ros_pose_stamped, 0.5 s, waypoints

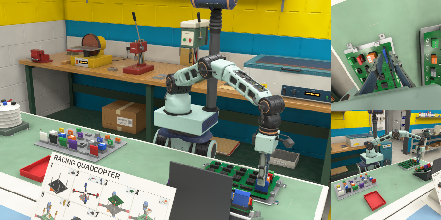R 407 551 84, 0 -1 -100, 100 1 0, 22. Base. Camera 1628 828 744, -83 -47 -32, -50 87 2
pose: {position: {x: 0.4074, y: 0.5515, z: 0.0843}, orientation: {x: 0.702, y: 0.712, z: -0.003, w: 0.002}}
gripper: {position: 0.0220}
base: {forward: 0.0000, left: 0.0000, turn_left: 0.000}

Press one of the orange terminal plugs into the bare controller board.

pose: {position: {x: 0.4107, y: 0.5313, z: 0.1118}, orientation: {x: 0.702, y: 0.712, z: -0.004, w: 0.002}}
base: {forward: -0.0001, left: 0.0000, turn_left: 0.000}
